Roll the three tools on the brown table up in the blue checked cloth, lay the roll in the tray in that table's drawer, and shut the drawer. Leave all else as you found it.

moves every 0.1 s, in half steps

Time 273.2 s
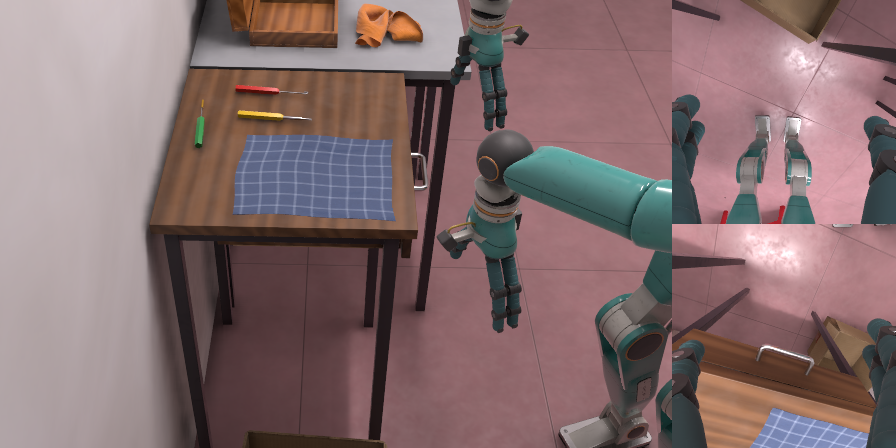C543 R565717564500600501536501407126t500425646i512574647m488574647e603630621 L555724456500600500464500593126t500575645i512426647m488426647e609651407

Rt500501500i500499500m500499500 Lt500499500i500501500m500501500
R490498488t500509500i500491500m500491500 L507492490500490500500t500491500i500509500m500509500
R473496466500502500500t500512500i500488500m500488500e483590499 L519480472500476500500t500488500i500512500m500512500
R461496451t500511500i500489500m500489500e466610483 L525474457500466500500t500489500i500511500m500511500
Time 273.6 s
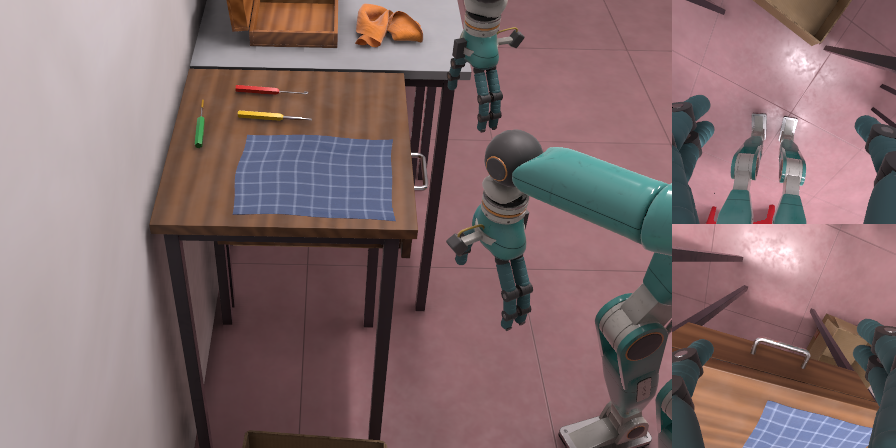C543 R561717560500600500536500407112t500435646i512564647m488564647e602638621 L557722452500600500453500588113t500566646i512436647m488436647e610649403

R453496441500502500500t500508499i500490499m500490499 L531468449500458500500t500491500i500511500m500511500
R449492432t500507500i500489500m500489500 L538464443500450500500t500493500i500510500m500510500
R446492428500504500500t500506500i500489500m500489500e437558441 L538462439500448500500t500494500i500504500m500504500
R444494429t500506500i500488500m500488500e437546433 L538462439501448498500t500494500i500504500m500504500
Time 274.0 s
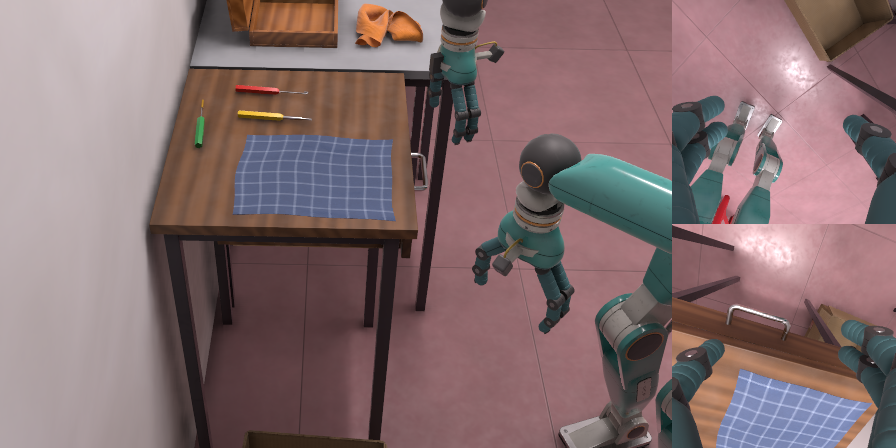C543 R550716546500600500533500406092t500443646i512552647m488552647e589656611 L565714439499600500424500565095t500557646i512445647m488445647e617645390

R444494429500504500500t500507500i500489500m500489500 L539460441501448498500t500499501i500504500m500504500
R443494427t500507500i500489500m500489500 L540462438499448498500t500504500i500501500m500501500
R444494429501504502500t500508500i500488500m500488500 L538460439500448500500t500499500i500501500m500501500
R444496429t500509500i500488500m500488500 L538462439500448500500t500489500i500508500m500508500
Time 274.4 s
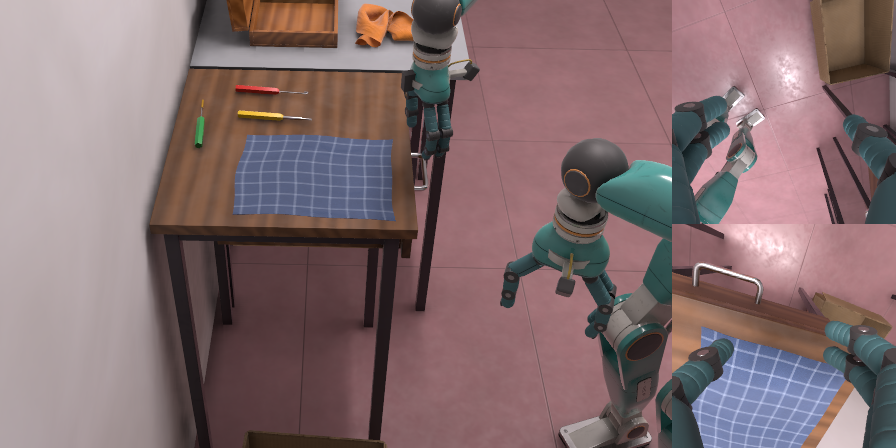C543 R537714530500600501531501405070t500451646i512539647m488539647e577664595 L573705426499600500405499531093t500557646i512447647m488447647e628639378

R446496428498504501500t500509500i500488500m500488500 L539462441499448498500t500498499i500500499m500500499
R446496428t500509500i500488500m500488500 L539462441499448498500t500495500i500504500m500504500
R444498429501502502500t500509500i500489500m500489500 L538460439500448500500t500503499i500496500m500496500
R444498429501504502500t500512500i500494500m500494500 L540460438500448500500
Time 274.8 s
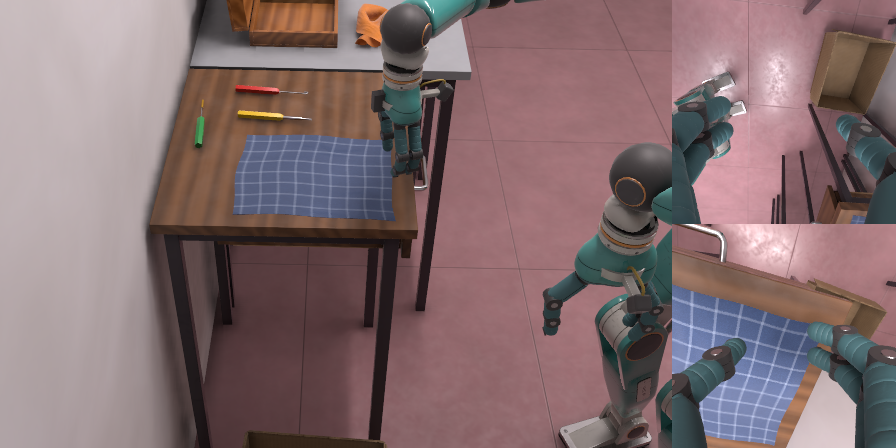C543 R525714515500600501529500404047t500462646i512525647m488525647e568666577 L582697413499600500400499492086t500552646i512449647m488449647e640633369

R446498430t500512500i500495500m500495500 L540462438499450498500e561466472
R447498432498502501500t500512500 L537462441499450498500
R464498454t500502499i500496499m500496499 L524474462500466500500
R486500481501502502500t500510497i500491497m500491497 L511492486
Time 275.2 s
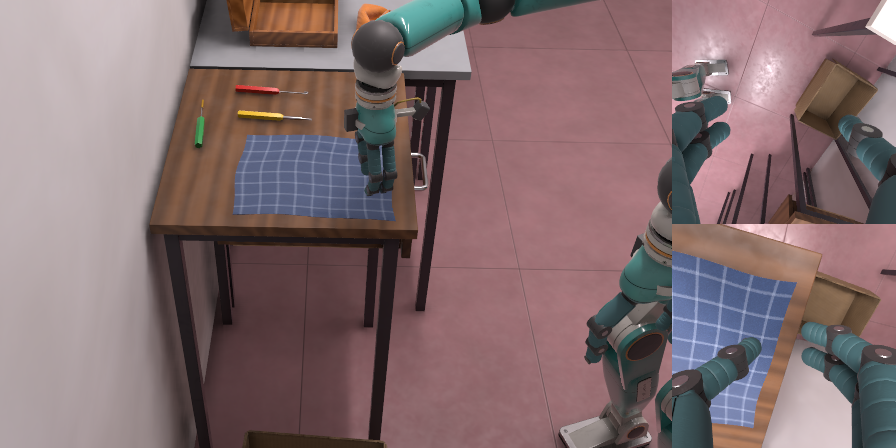C543 R515714503501600500527500404032t500472646i512521647m488521647e563664560 L588690402500600500407500463089t500554645i512447647m488447647e652628364

Rt500502500i500499500m500499500
Rt500510498i500496499m500496499 L499498502500500500500
Rt500500501i500505501m500505501 L498500501
Rt500500501
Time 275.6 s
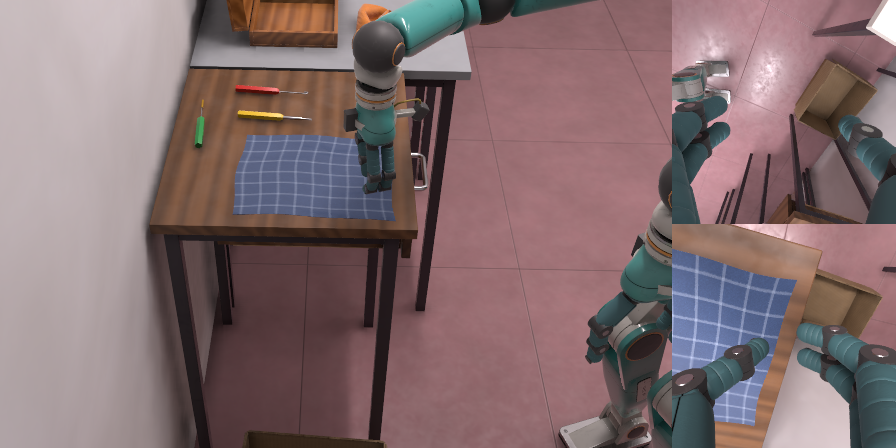C543 R515713503500600500527500404023t500479644i512519646m488519646e563664560 L588690403500600500407500463089t500554645i512447647m488447647e652627364

Ri500504501m500504501
L500500500 B501499499
B506495494
B514490487
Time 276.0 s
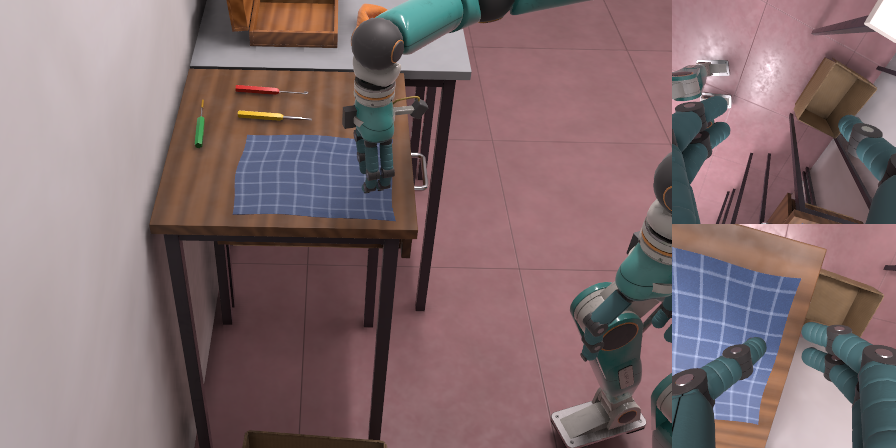C543 R514713505500600500526500403028t500477646i512522647m488522647e562664561 L586690404499600500407499464089t500554645i512447647m488447647e650627364

B522484479
B529477473
B535472467
B539468462
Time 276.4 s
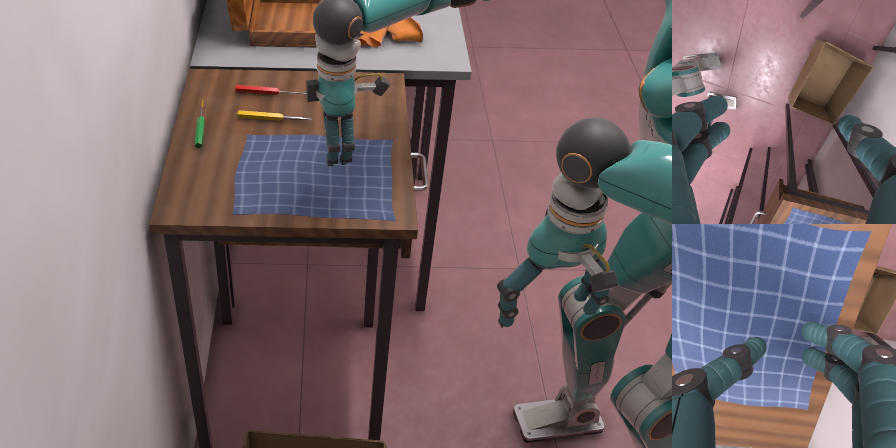C543 R499713525500600500517500401028t500477646i512522647m488522647e553664574 L561690417500600500404500473089t500554645i512447647m488447647e625628371

B542465458
B545464456
B546463455
B545463456
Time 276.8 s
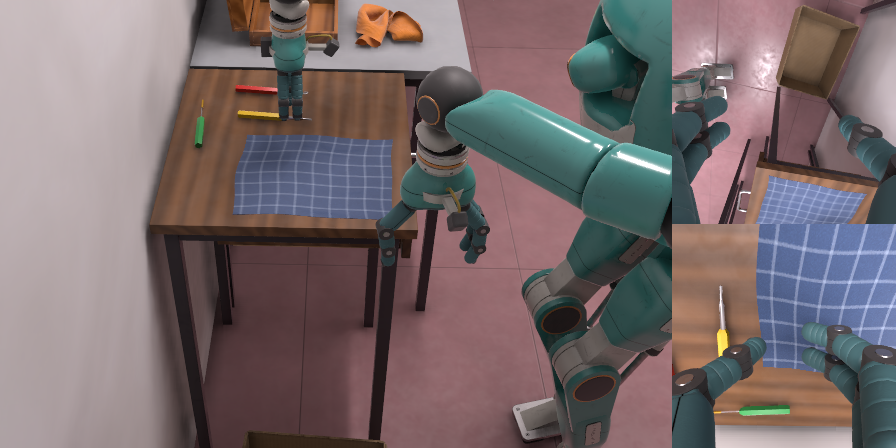C543 R480714556500600500504500400028t500477646i512522647m488522647e540664597 L527690441500600500401500486089t500554645i512447647m488447647e585627387

B543465458
B539468461
B535472466
B529477472
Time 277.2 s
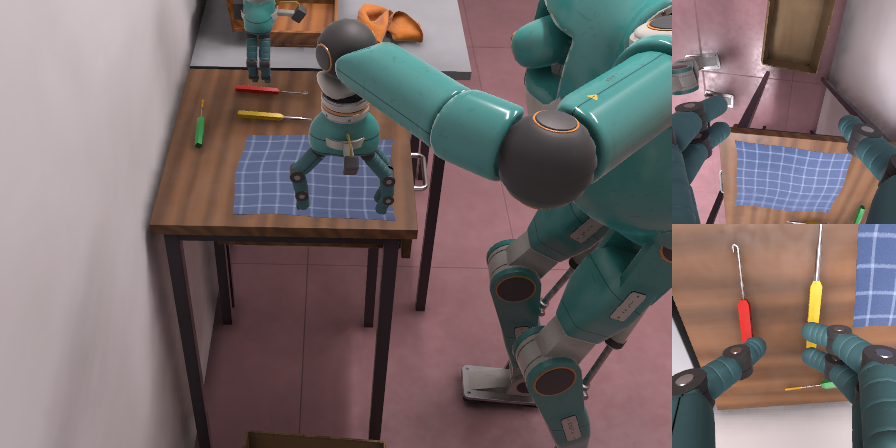C543 R467714585500600500492500400028t500477646i512522647m488522647e532664620 L501690465500600500400500497089t500554645i512447647m488447647e551628405

B523482478
B515488485
B507495493
hold
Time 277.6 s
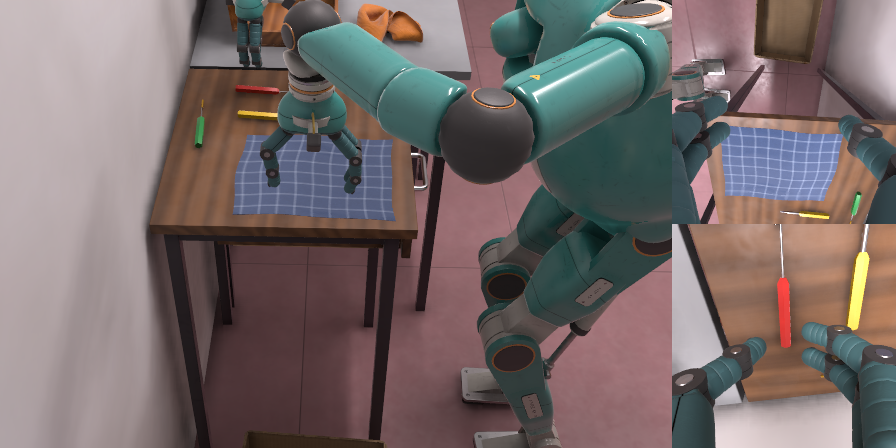C543 R463714595500600500489500401028t500477646i512522647m488522647e529664629 L493690474500600500400500501089t500554645i512447647m488447647e538628414

hold
hold
hold
hold
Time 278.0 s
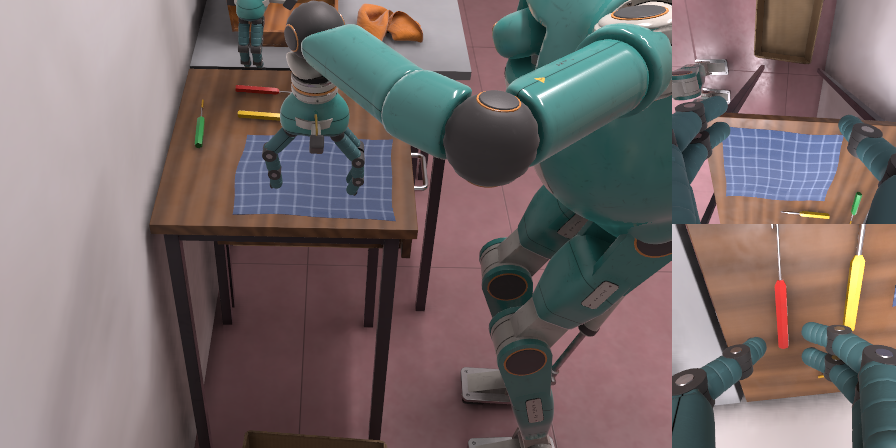C543 R464714594500600500489500401028t500477646i512522647m488522647e529664629 L494690473500600500400500501089t500554645i512447647m488447647e539627414

hold
hold
R504524501
R507550502
R511562503500502500500
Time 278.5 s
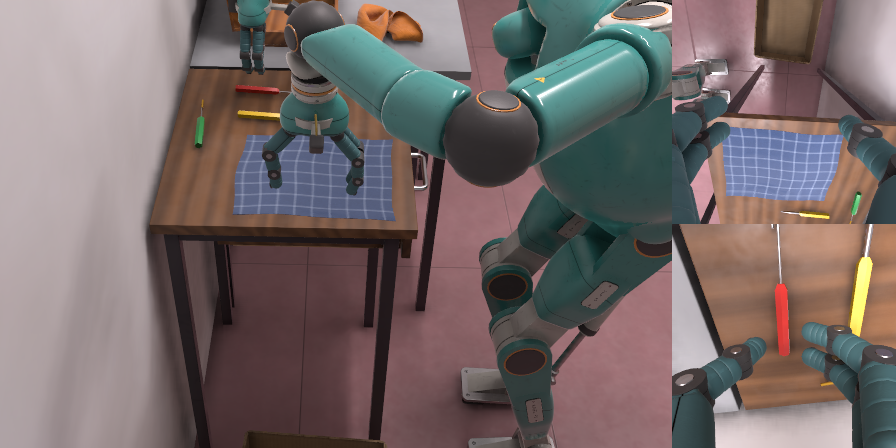C543 R465719594500600500489500401028t500477646i512522647m488522647e530667629 L494690473500600500400500501089t500554645i512447647m488447647e539628414

R509556502
R506546500
R502536501
R501530502
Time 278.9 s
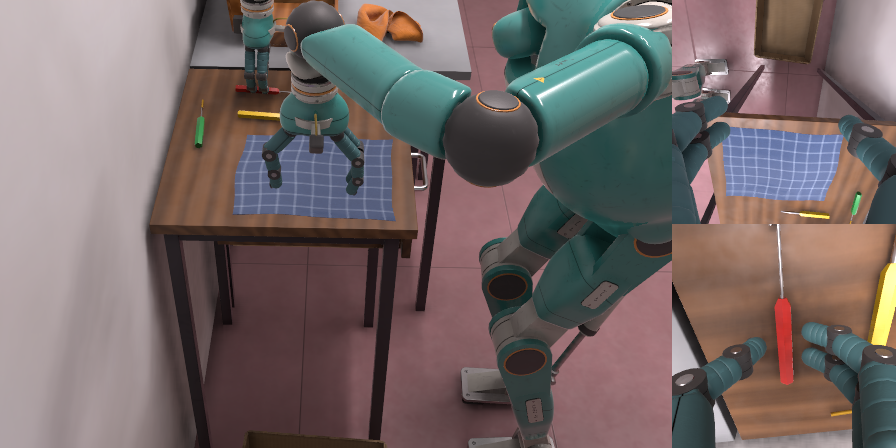C543 R466729594500600500488500401028t500477646i512522647m488522647e532671629 L494690473500600500400500501089t500554645i512447647m488447647e539627414

R500528500
R500516500
hold
R500508500
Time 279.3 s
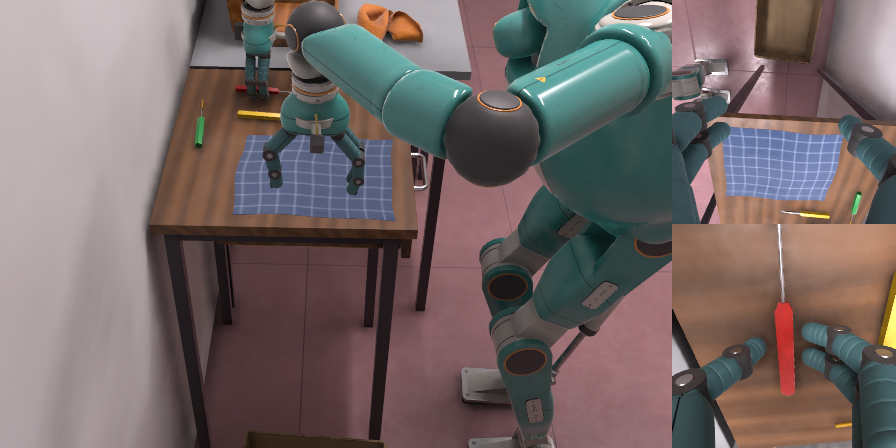C543 R466732595500600501488501401028t500477646i512522647m488522647e532673628 L494690473500600500400500501089t500554645i512447647m488447647e539627414

hold
Rt500504500i500496500m500496500
R500506500t500505500i500495500m500495500
R500504500
Rt500506500i500495500m500495500
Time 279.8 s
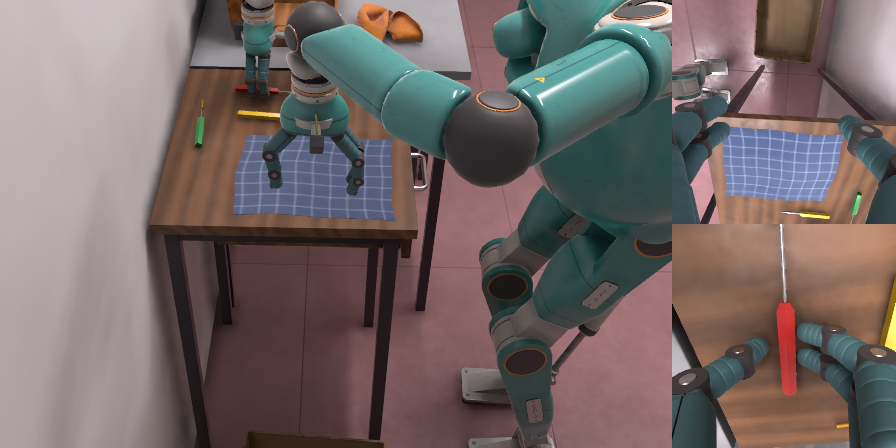C543 R466732595500600501488501401022t500479646i512518646m488518647e532672628 L494690473500600500400500501089t500554645i512447647m488447647e538628414

Rt500506500i500495500m500495500
Rt500506500i500495500m500495500
Rt500506500i500495500m500495500
Rt500506499i500495500m500495500
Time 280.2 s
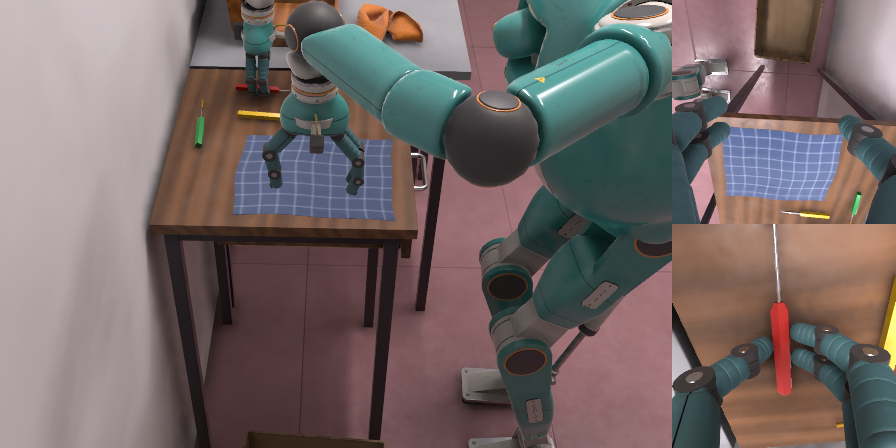C543 R466732595500600501488501401013t500483646i512513647m488513647e532672628 L494690473500600500400500501089t500554645i512447647m488447647e539628414

Rt500502499i500495500m500495500
R501502496t500504498i500498499m500498499
R503480497t500507497i500497498m500496498
R508454493498496501500t500511496i500495497m500495497
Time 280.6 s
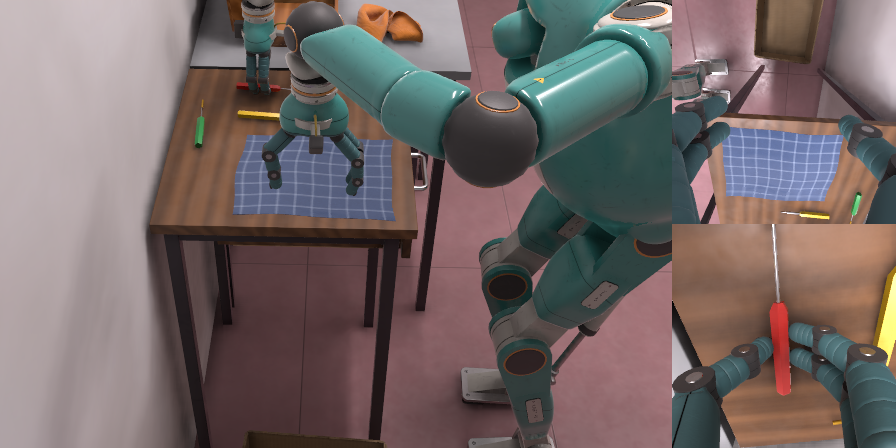C543 R467729594500600500488500401011t500484646i512512647m488512647e532672629 L494690473500600500400500501089t500554645i512447647m488447647e539628414

R522444469500478500500
R539458434502456499500
R549474402502436499500i500494498m500494498
R553486382502422499500
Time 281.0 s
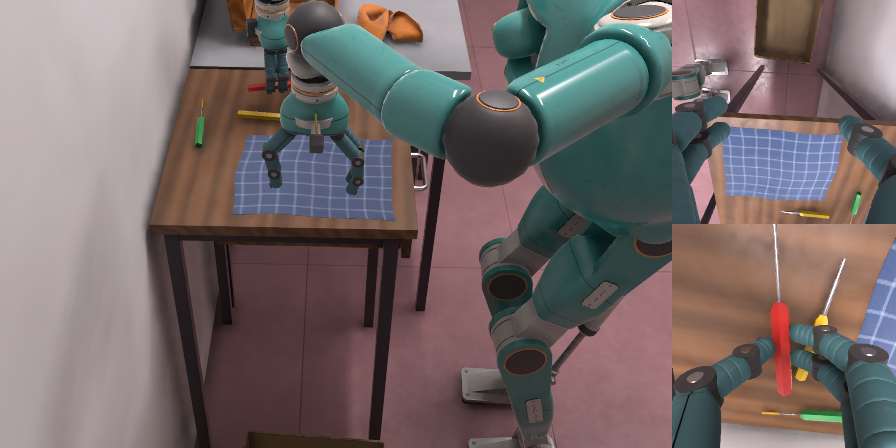C543 R475721578499600501525501403010t500485645i512512646m488512646e531670628 L494690473500600500400500501089t500554645i512447647m488447647e539627414

R557494375502416501500
R557498375502416501500
R555502375502416501500
R555506374501416502500
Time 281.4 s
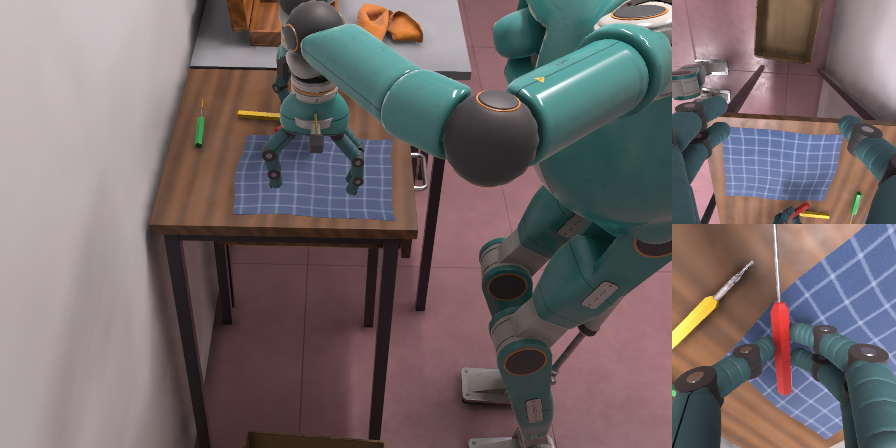C543 R486721550497600503578504438010t500485645i512512646m488512647e525671615 L494690473500600500400500501089t500554645i512447647m488447647e539627414

R555508375501416502500
R554512380501418502500
R541524405501436502500
R527536436500458500500
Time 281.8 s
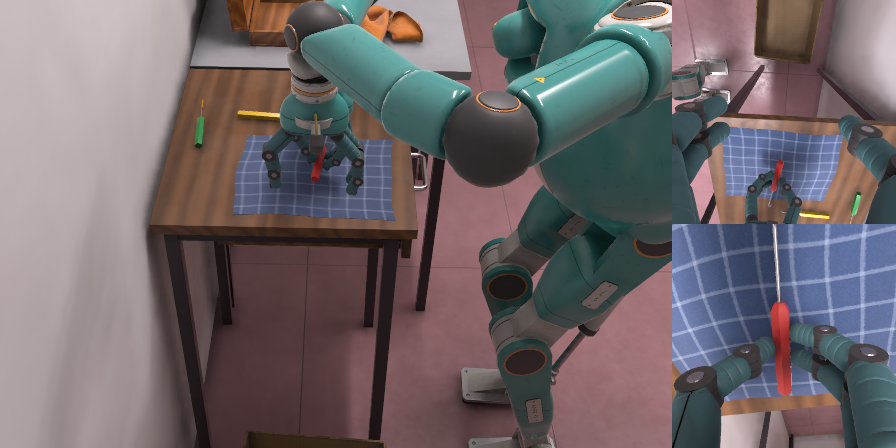C543 R495724529495600501598506483010t500485645i512512646m488512647e522671598 L494690473500600500400500501089t500554645i512447647m488447647e539627414

R514540469498478501500
R505534490t500506498i500495498m500495498
R501516502t500502499i500498499m500498499
R501498502t500499500i500501500m500501500
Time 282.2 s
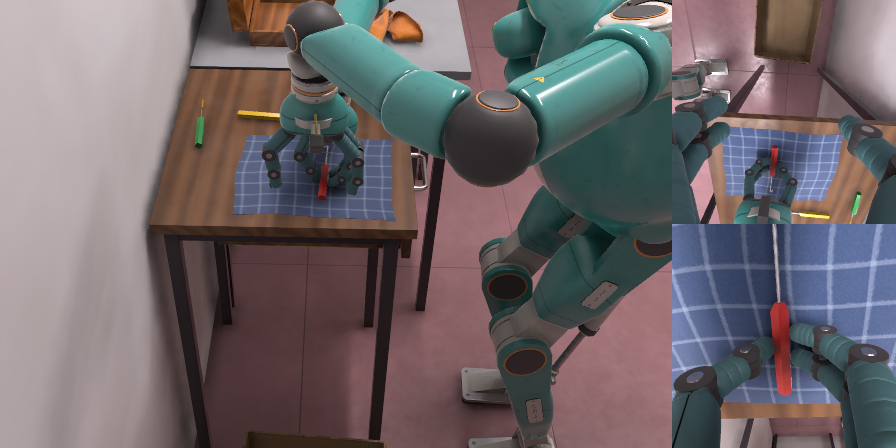C543 R497730525494600500600506493011t500484646i512512646m488512647e523674595 L494690473500600500400500501089t500554645i512447647m488447647e539628414

Rt500498500i500502500m500502500
Rt500497500i500504500m500504500
R498500501t500497500i500504500m500504500
Rt500498500i500504500m500505500
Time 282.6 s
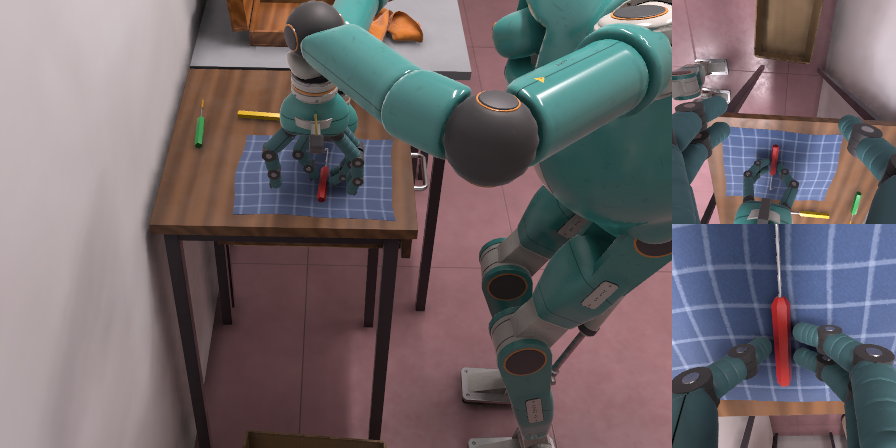C543 R497729525494600500600506492018t500481646i512516646m488516647e522674596 L494690473500600500400500501089t500554645i512447647m488447647e539627414

Ri500503500m500503500
hold
R502496499
R504472499
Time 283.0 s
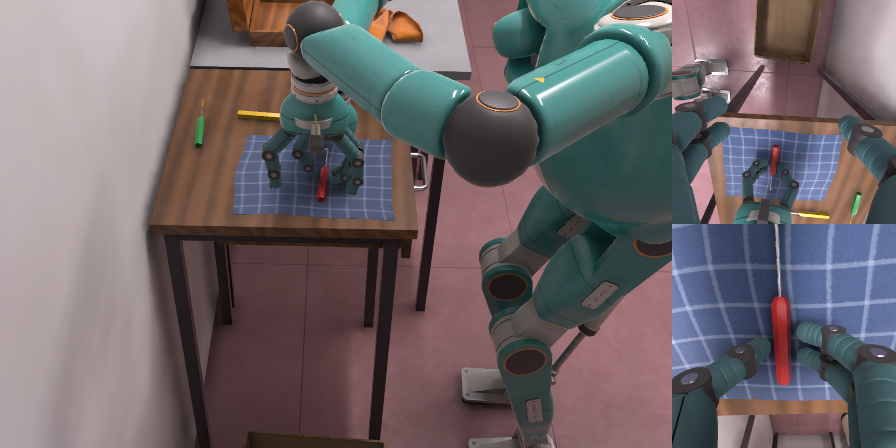C543 R497728525494600500600506492021t500480646i512518646m488518647e522673596 L494690473500600500400500501089t500554645i512447647m488447647e539628414

R499450504i500501500m500501500
R466454525
R428470546501498502500
R403484562501496504500
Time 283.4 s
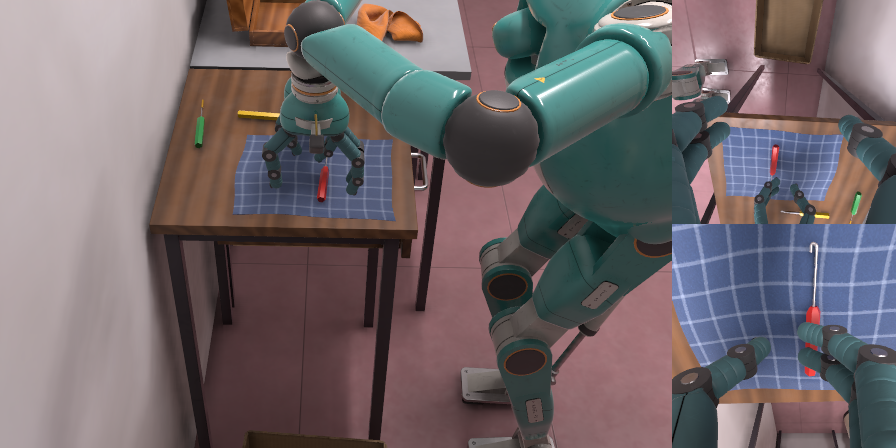C543 R487720532493600500600507493021t500480646i512519647m488519647e520668599 L494690473500600500400500501089t500554645i512447647m488447647e539627414

R394490566500494506500
R391496568500494506500
R391500568500496506500
R391504568500496508500
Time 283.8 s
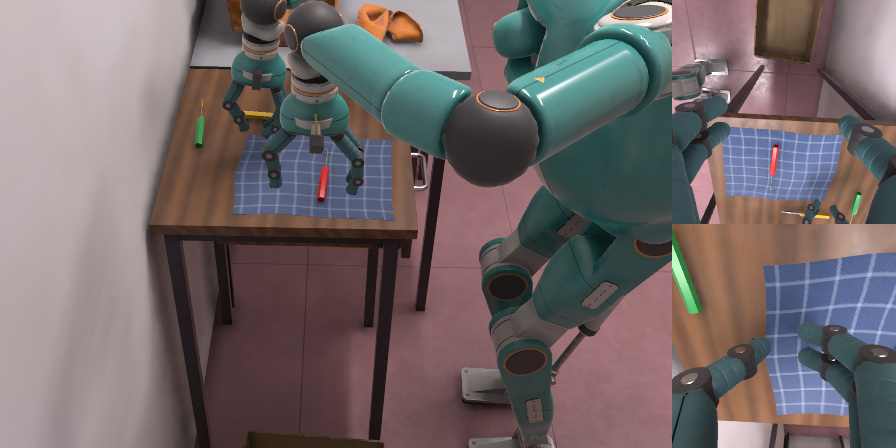C543 R464719547489599500599511497021t500480646i512519647m488519647e519662603 L494690473500600500400500501089t500554645i512447647m488447647e539628414

R391508568500496508500
R399510561500496506500
R408510554500496506500
R433508541500498506500
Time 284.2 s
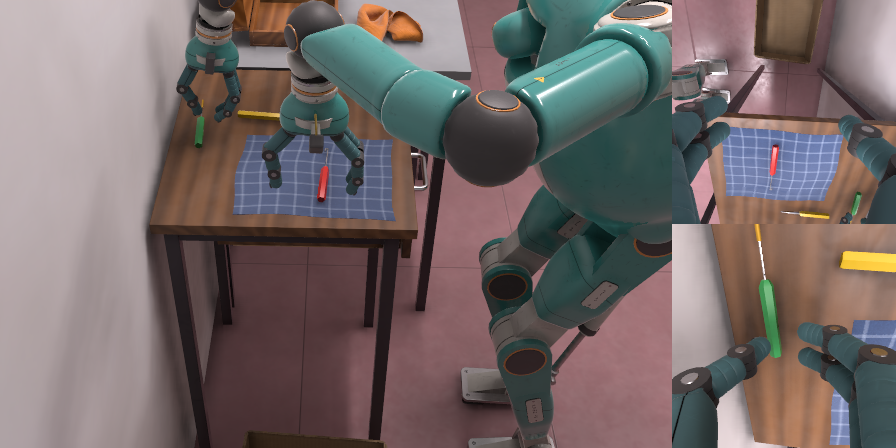C543 R443721561486599499599514500021t500480646i512519647m488519647e517658598 L494690473500600500400500501089t500554645i512447647m488447647e539627414

R468504520
hold
hold
hold
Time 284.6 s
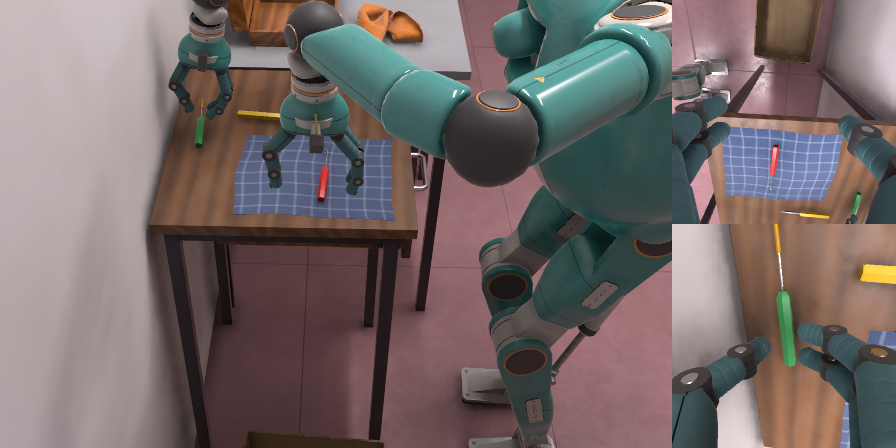C543 R441721562484599499599516500021t500480646i512519647m488519647e517657595 L494690473500600500400500501089t500554645i512447647m488447647e539627414

hold
R498524501500494500500
R496546499502490499500
R498550499
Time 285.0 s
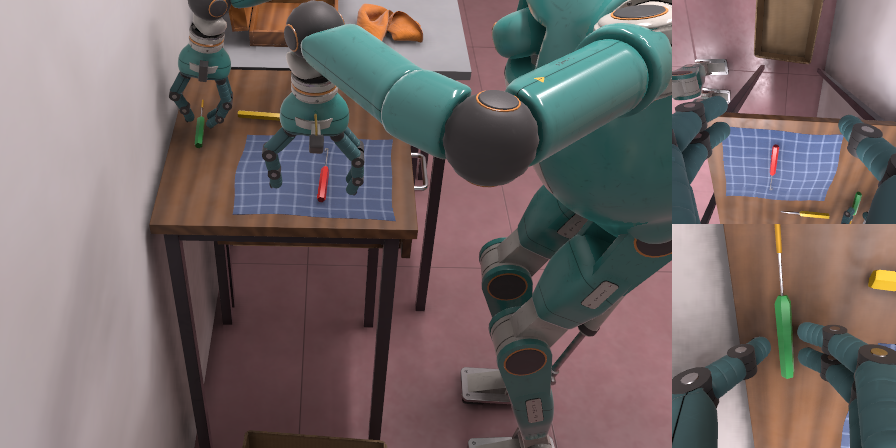C543 R440727562485599499599515504021t500480646i512519647m488519647e517659593 L494690473500600500400500501089t500554645i512447647m488447647e539628414

R498538499500498500500
R504524501500498494500
R509510502500500487500t500505500i500496500m500496500
R510506499502500485500i500496500m500496500
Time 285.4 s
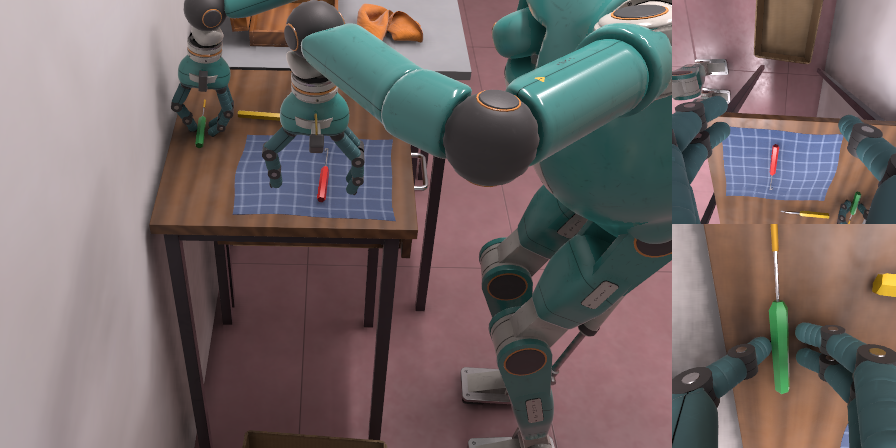C543 R441731562491600499599509505017t500482646i512516646m488516646e517660585 L494690474500600500400500501089t500554645i512447647m488447647e539627414

R510506499501500489500t500506500i500496501m500496501e504476422
R508504498500500494500t500506500i500497501m500496501e504488457
Rt500500499i500502501m500500501e500498487
Rt500504498i500500499m500499499
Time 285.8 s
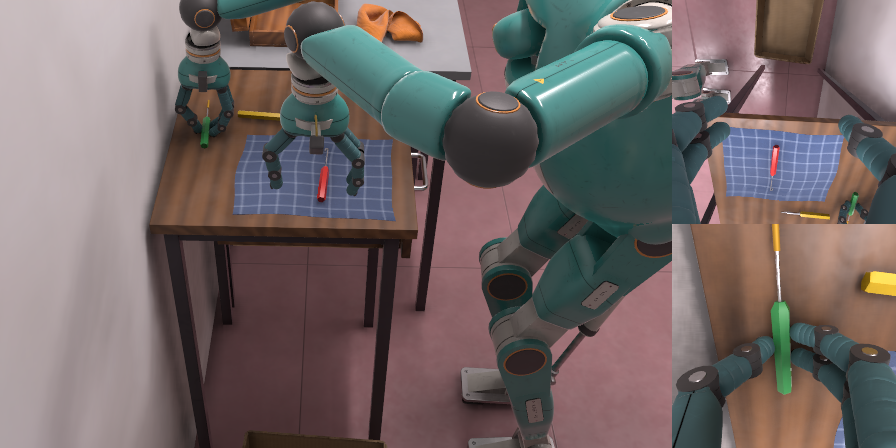C543 R443731562495600499600505505011t500484647i512513646m488513647e517656575 L494691473500600500400500501089t500554645i512447647m488447647e538628414

Rt500508496i500498498m500498498
Rt500511496i500495498m500496498
hold
R500500500t500509497e500502508
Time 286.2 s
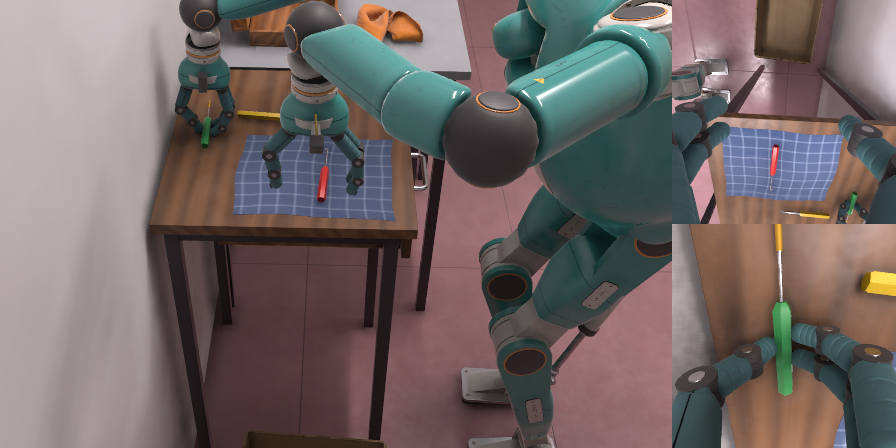C543 R443732562495600499600505505010t500486645i512513645m488513646e517656574 L494690473500600500400500501089t500554645i512447647m488447647e538628414

R502488499t500508497m500495499e495508547
R502476501m500495498e493506569
R506470505e494498558
R510468497
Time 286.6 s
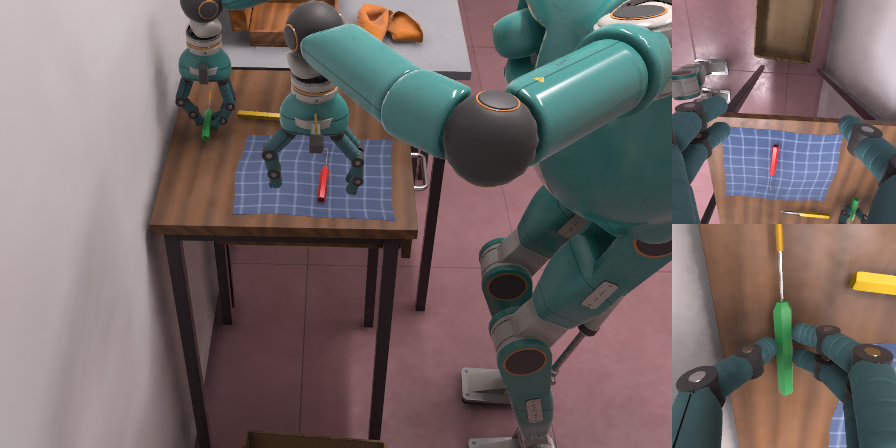C543 R443727562495600500600505505010t500486645i512514646m488513646e516657585 L494690474500600500400500501089t500554645i512447647m488447647e539628414

R523470487501502502500
R538476481501502504500
R542476481500502506500
R556480469498502507500
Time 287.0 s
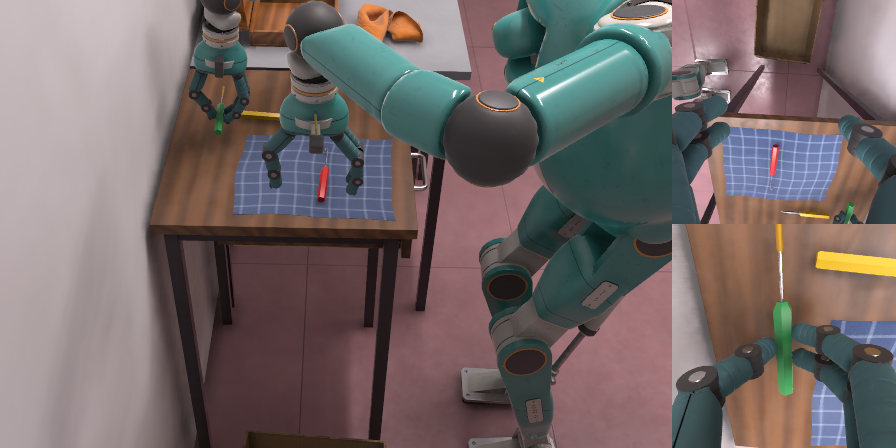C543 R451721558491600500600509503010t500486645i512514646m488513646e517658599 L494690474500600500400500501089t500554645i512447647m488447647e539628414

R576488455498504509500
R592494444499504511500
R605496438500506513500
R611496432500506515500
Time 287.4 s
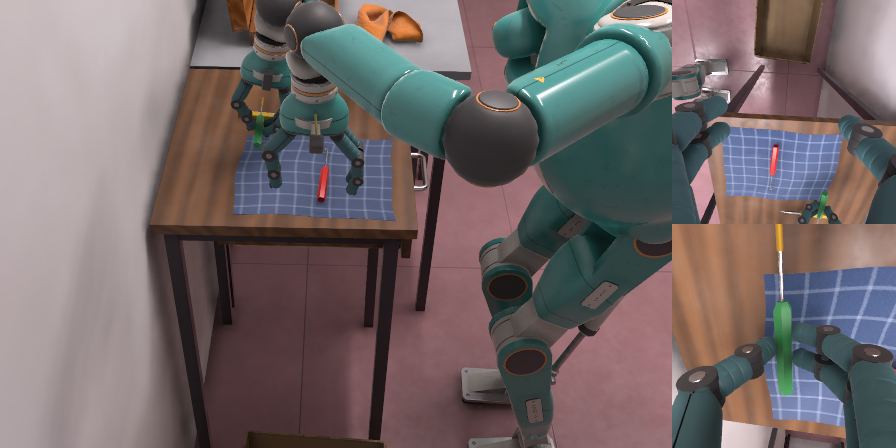C543 R471720545481598501598519499010t500486645i512514646m488513646e520663608 L494690473500600500400500501089t500554645i512447647m488447647e539628414

R613500431500506515500e503514495
R615506429500506513500
R613510431500508513500
R604516436500508513500
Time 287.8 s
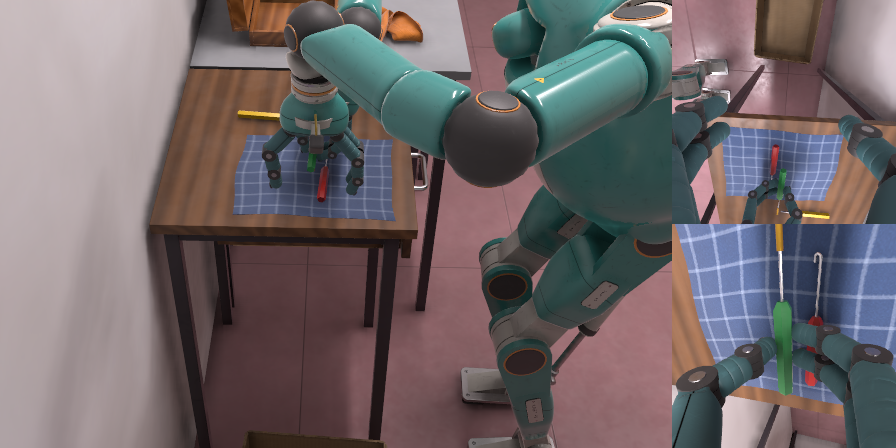C543 R495721530470595502595530494010t500486645i512514646m488513646e521667604 L494690473500600500400500501089t500554645i512447647m488447647e538628414

R576528453501504510500
R546540472499502504500
R519540488
R505528496500500500500t500505499i500496499m500496499
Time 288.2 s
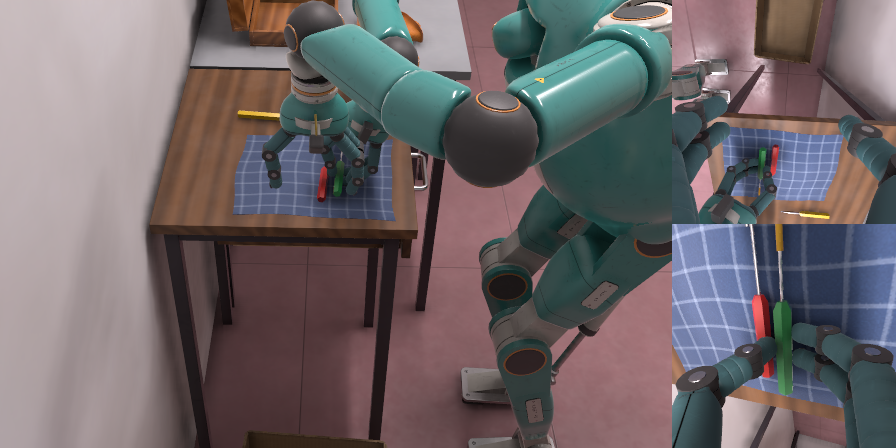C543 R504728524467594502594533493010t500486645i512514646m488513646e522674597 L494690473500600500400500501089t500554645i512447647m488447647e538628414

R500510500t500501500i500499500m500499500
R500496500t500499500i500501500m500501500
Rt500498500i500503500m500503500
Rt500497500i500504500m500503500
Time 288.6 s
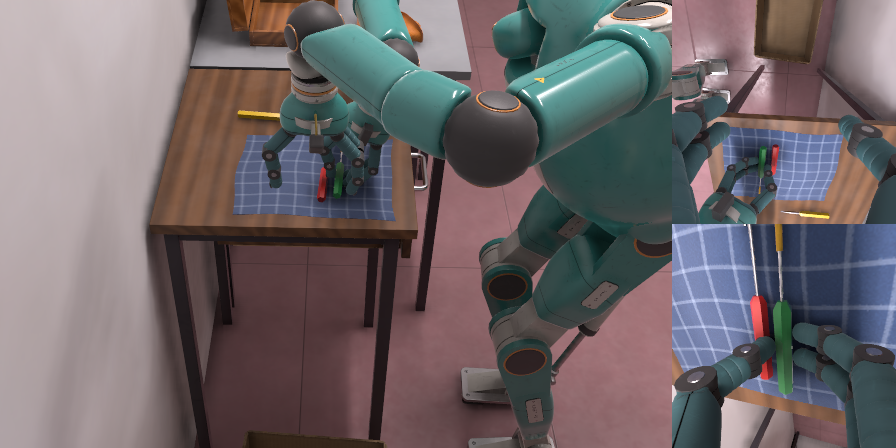C543 R504729524467594503594533493013t500484646i512515646m488515646e523674597 L494690473500600500400500501089t500554645i512447647m488447647e539628414

Ri500503500m500503500
Rt500497499i500501500
Ri500501500
hold
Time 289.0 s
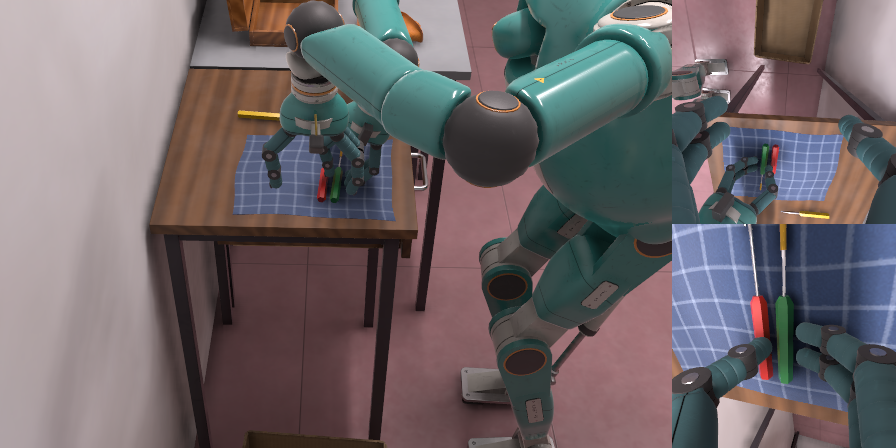C543 R504729524467594503594533493019t500481645i512518646m488518646e523674597 L494690473500600500400500501089t500554645i512447647m488447647e538628414

R500492500t500499500m500501500 Lt500493500i500504500m500504500
R504468501
R499450511499510498500t500496500i500504500m500504500 Li500504500m500504500
R474458539496538493500 Lt500498500i500505500m500505500
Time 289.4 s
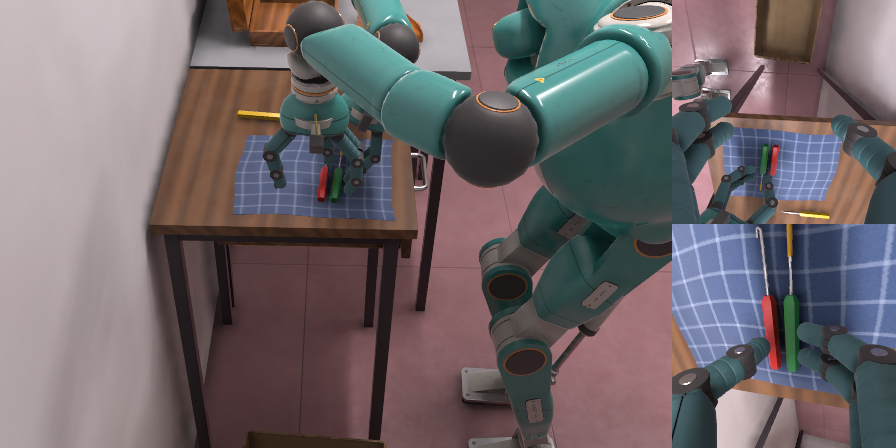C543 R504723525467594503594533490021t500480645i512519646m488519646e521671597 L494690473500600500400500501080t500548645i512451647m488451647e539628414

R448474565495564489500t500497500e496478537
R435488584494580485500e496476545
R428492588492586486500e503486545 Lt500499500i500503500m500503500
R427500592489590484500 Lt500502500i500501500m500501500
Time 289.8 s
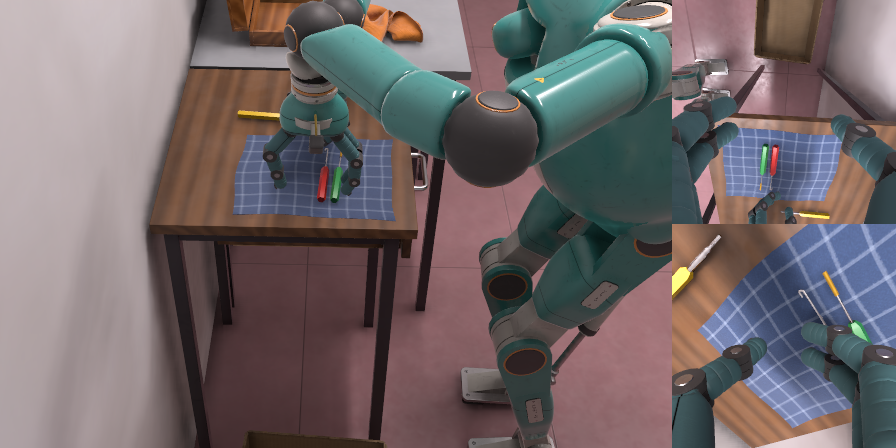C543 R490719544484598513572521433027t500477645i512522646m488522646e521668607 L494690473500600500400500501075t500547645i512455647m488455647e538628414

R428500594488590487500 Lt500499500i500503500m500503500
R428506594487588491500 Li500499500m500499500
R428508594486588494500
R428512596484590496500 Li500499500m500499500
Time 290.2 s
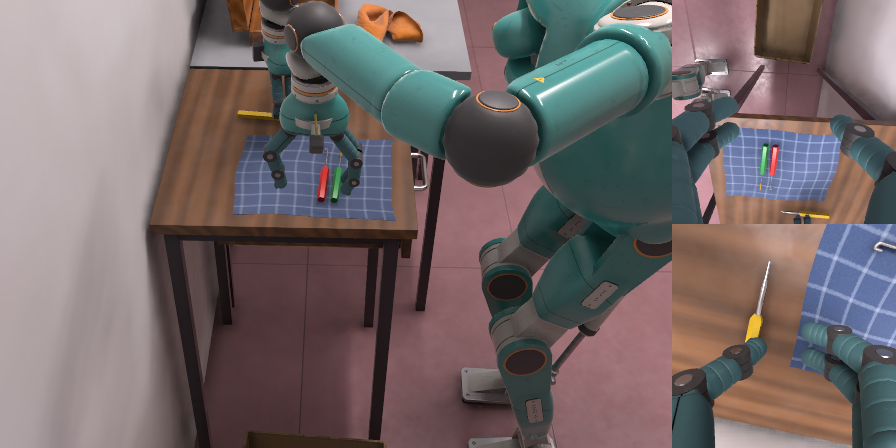C543 R475720565498600507514508401027t500477645i512522646m488522646e525669616 L494690473500600500400500501075t500547645i512455647m488455647e539628414

R439510583485578498500
R465506546491544498500
hold
R499500498
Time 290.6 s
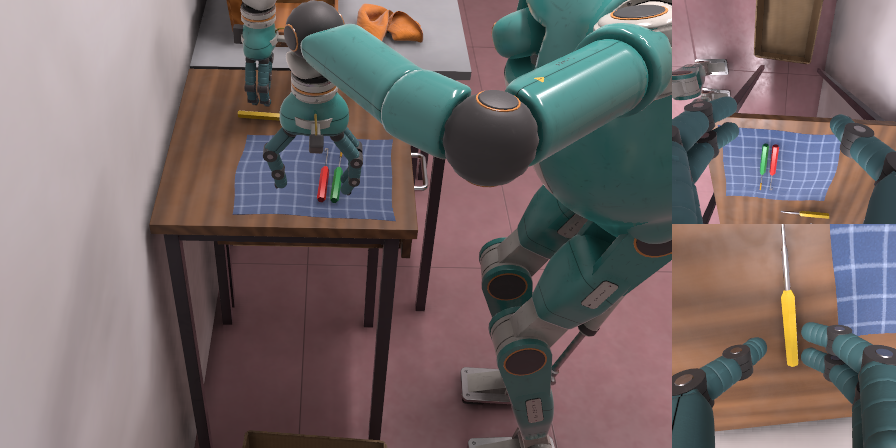C543 R468721574501600502485502401027t500477645i512522646m488522646e526669619 L494690473500600500400500501075t500547645i512455647m488455647e539628414

R502500499
R500506500
R501524496500496500500
R502538491500494500500
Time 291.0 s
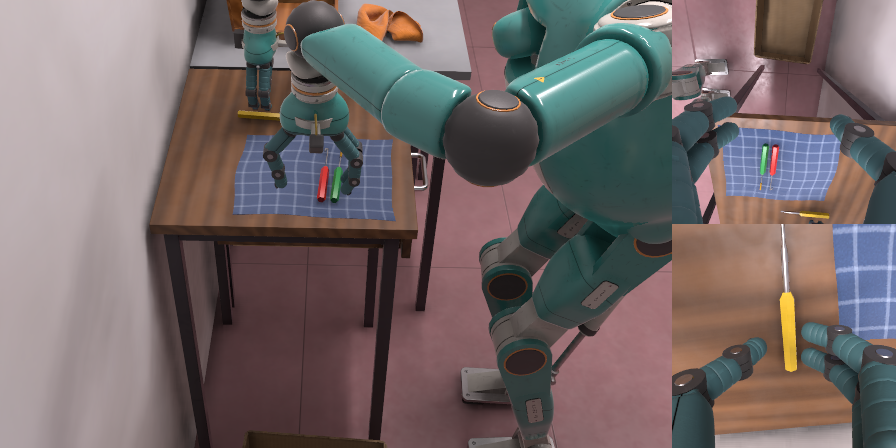C543 R469725573501600502487502401027t500477645i512522646m488522646e526670619 L494690473500600500400500501075t500547645i512455647m488455647e539627414

R500536494
R499528498t500504500i500496500m500496500
R500526500
R500522500i500496500m500496500
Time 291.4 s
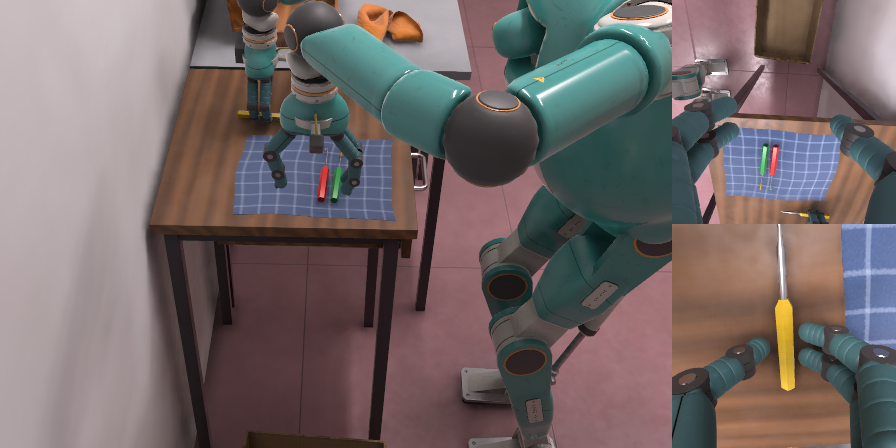C543 R469731573500600502488502401021t500480645i512519646m488519646e527673617 L494690473500600500400500501075t500547645i512455647m488455647e539628414

R500512500t500504500i500496500m500496500
Rt500504500i500496500m500496500
Ri500496500m500496500
Rt500504500i500496500m500496500
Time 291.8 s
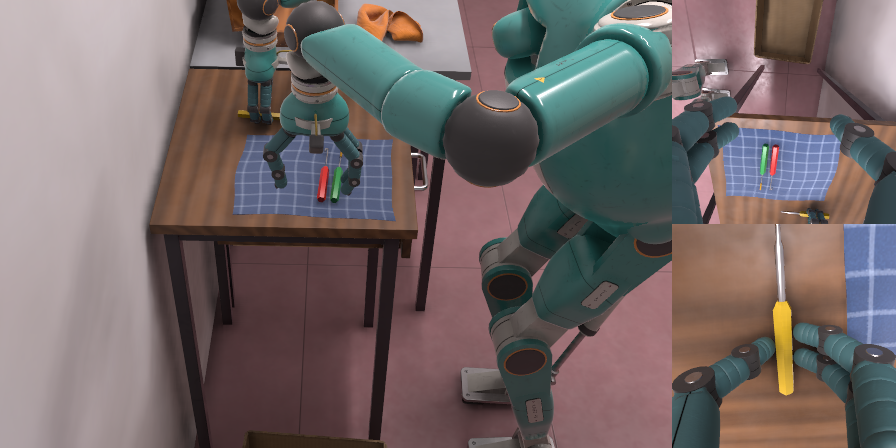C543 R469732573500600502488502401014t500484645i512515646m488515646e527674617 L494690473500600500400500501075t500547645i512455647m488455647e539627414

Rt500504500i500496500m500496500
Rt500499500i500496500m500496500
R502494499t500502499i500499499m500499499 Lt500494500i500506500m500506500
R502474501t500505498i500497499m500497499 Lt500488500i500512500m500512500
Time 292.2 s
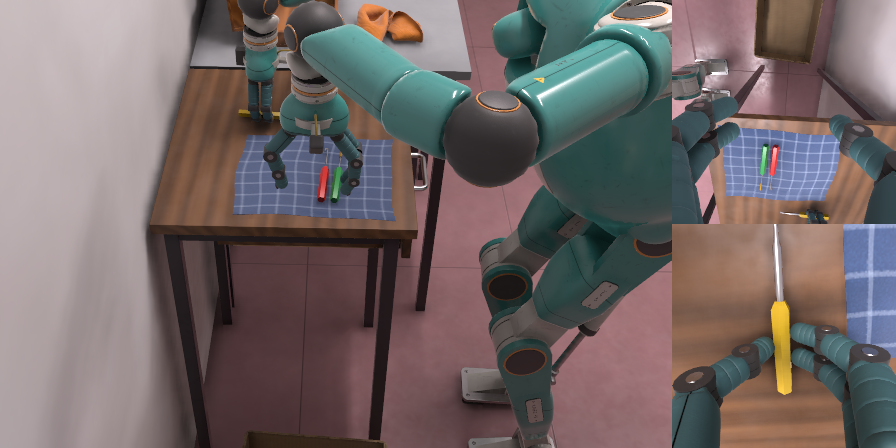C543 R469731573500600502488502401012t500484645i512513646m488513646e527674617 L494690473500600500400500501070t500544645i512457647m488457647e539628414

R508452493502494499500t500510496i500496498m500496498 Lt500488500i500512500m500512500
R529448477504478501500i500495498m500495498 Lt500488500i500512500m500512500
R550458452509456504500i500494498m500494498 Lt500496500i500503500m500503500
R567472428514434504500 Lt500490498i500508498m500508498
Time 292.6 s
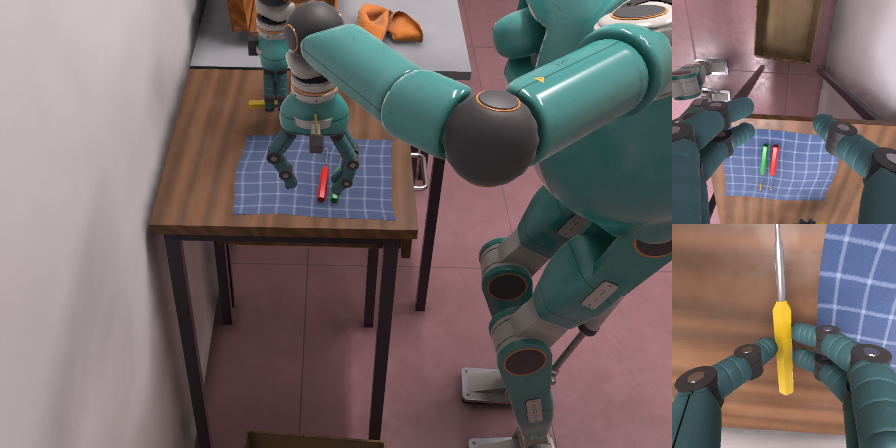C543 R476721566497600507512507401010t500486645i512514646m488513646e526670618 L494690473500600500400500501047t500532646i512468647m488468647e539627414

R574484412516418504500e484488467 Lt500496500i500505500m500505500
R579494406516412506500e476472461 Lt500496500i500505500m500505500
R579498408515412508500e475472457 Lt500494499i500505500m500505500
R580502410512414511500 Lt500500501i500501500m500501500
